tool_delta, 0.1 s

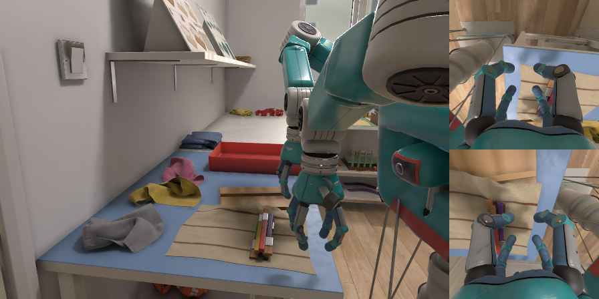R 173 282 710, 0 100 -1, 66 0 -75, 46, tips 0 -30 123, 30 0 123, 0 30 123, -30 0 123. L 161 289 504, 1 100 -1, -76 0 -65, 45, tips 0 29 124, 29 0 123, 0 -29 123, -30 0 123. Base. Camera 371, 0 24 97, 100 0 0

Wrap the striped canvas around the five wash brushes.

R499500500500500500501t500500500i500500500m500500500r500500500 L500501500500500500501t500499500i500500500m500501500r500500500 B502503459
